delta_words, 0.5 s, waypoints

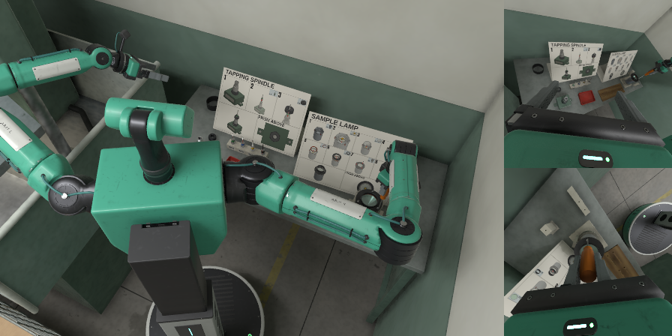R 468 1198 775, 1 100 -1, -80 0 -60, 25. L -334 938 1098, 76 58 31, 53 -27 -80, 110. Base. Camera 2283, -1 81 59, 100 1 0

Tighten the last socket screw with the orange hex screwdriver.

R right 2 ccw 63 tipleft 1 close 25 L away 1 tipaway 0 B500500500
